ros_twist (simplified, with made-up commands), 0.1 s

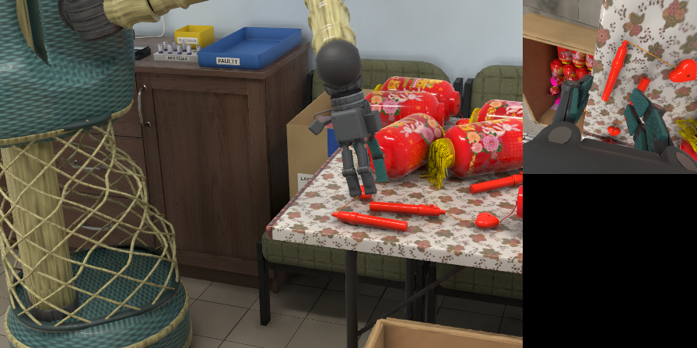R 404 -1001 844, 13 -23 -96, 73 68 -6, 64. Camera -301 -2278 1450, 33 87 -37, 92 -38 -5

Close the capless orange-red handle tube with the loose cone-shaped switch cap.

twist: {linear: {x: -0.024, y: 0.063, z: 0.129}, angular: {x: -0.56, y: -0.23, z: -0.01}}
gripper: {position: 0.070}
